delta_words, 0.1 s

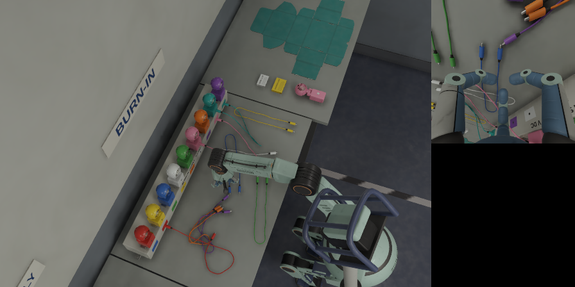R -35 1786 778, 8 99 9, -93 5 36, 24, tips 0 -20 133, 17 10 132, -17 10 132. Base. Camera 1868, -4 88 47, 100 4 0

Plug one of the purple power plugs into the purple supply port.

R near 2 ccw 2 open 1t500500501i501501500m499501500
